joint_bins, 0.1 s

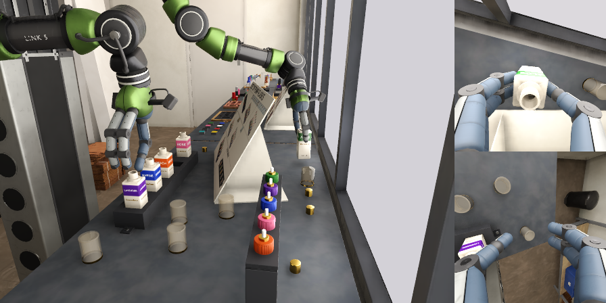R joints -12 -30 123 14 -89 102, 267 -214 181, 1 -43 -90, 0 -90 43, 52, tips 0 -35 145, 12 34 146, -12 34 146. L joints 17 23 51 43 -76 66, 611 300 100, 18 2 -98, 15 -99 1, 35, tips 0 26 144, 12 -26 146, -12 -26 146. Torso joints 819. Base. Camera 550 -711 377, -18 93 -32, 98 18 -2

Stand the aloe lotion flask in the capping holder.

128 128 128 128 128 128 105 128 128 128 128 128 128 128 128 128 129 121 155 128 113 141 40 128 128 128 128 128 128 128 128 128 128 128 128 128
